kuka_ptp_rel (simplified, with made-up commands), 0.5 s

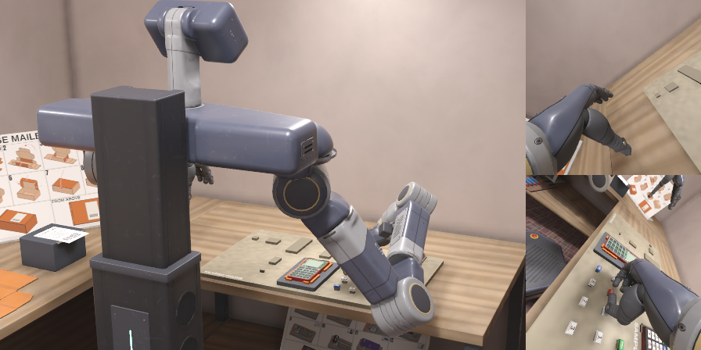R joints 65 41 -65 96 78 -98 -68, 407 -209 24, 1 5 -100, 6 100 5, 5, tips 17 32 106, 18 61 108, 7 43 74, -10 40 66, -22 39 59. L joints 7 25 8 128 9 -101 -9, 467 250 162, 26 0 -97, -97 0 -26, 96, tips 15 12 123, 21 -106 124, 4 -106 125, -13 -107 122, -28 -104 102. Torso joints 520. Base. Camera -1191 -782 760, 86 44 -28, 45 -89 -2

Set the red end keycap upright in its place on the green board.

R: PTP_REL {A1 0.41, A2 -0.72, A3 -0.50, A4 -0.42, A5 -0.68, A6 0.34, A7 -0.92}
R: GRIP(1.4)
R: SET_thumb({thumb_x 0.0, thumb_y 4.8, thumb_z -0.2})
R: SET_index({index_x 0.8, index_y -4.7, index_z 0.1})
